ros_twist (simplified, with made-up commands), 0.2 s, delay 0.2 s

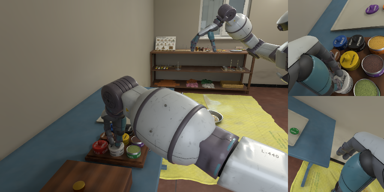R 591 -363 1117, 0 0 -100, 100 0 0, 119, tips 21 -14 152, 30 130 154, 6 130 155. L 777 472 874, 0 0 -100, -84 54 0, 4, tips 21 -44 153, 33 -68 154, 8 -69 154. Base. Camera 439 960 1265, 39 -85 -35, -91 -40 -2

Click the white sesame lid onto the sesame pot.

right_twist: {linear: {x: 0.000, y: 0.000, z: 0.000}, angular: {x: 0.00, y: 0.00, z: 0.00}}
right_gripper: {position: 0.119}
right_thumb: {thumb_x: 0.000, thumb_y: 0.000, thumb_z: 0.000}
right_index: {index_x: 0.000, index_y: 0.000, index_z: 0.000}
right_middle: {middle_x: 0.000, middle_y: 0.000, middle_z: 0.000}
left_twist: {linear: {x: -0.001, y: -0.001, z: -0.056}, angular: {x: 0.00, y: 0.00, z: 0.00}}
left_gripper: {position: 0.000}
left_thumb: {thumb_x: 0.000, thumb_y: 0.000, thumb_z: 0.000}
left_index: {index_x: 0.000, index_y: 0.000, index_z: 0.000}
left_middle: {middle_x: 0.000, middle_y: 0.000, middle_z: 0.000}
cmd_vel: {linear: {x: 0.000, y: 0.000}, angular: {z: 0.00}}
